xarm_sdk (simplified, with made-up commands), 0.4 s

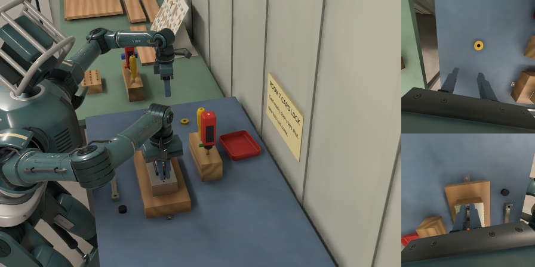R 426 -90 965, 0 1 -100, -93 -37 0, 8. L 383 408 976, 0 1 -100, 15 -99 -1, 44. Base. Camera 622 -1318 1932, -6 83 -55, 100 5 -2
right.set_servo_cartesian([425.6, -90.4, 965.3, -179.7, 0.3, -68.5])
right.set_gripper_position(63)
left.set_servo_cartesian([383.2, 408.3, 976.5, -179.5, 0.1, 8.8])
left.set_gripper_position(339)
base.move(0.0, 0.0, 0.0)

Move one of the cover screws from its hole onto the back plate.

right.set_servo_cartesian([431.9, -110.2, 917.4, -180.0, 0.2, -73.3])
right.set_gripper_position(54)
left.set_servo_cartesian([383.4, 408.0, 976.7, -179.5, 0.2, 8.8])
base.move(-0.1, -0.1, 0.0)
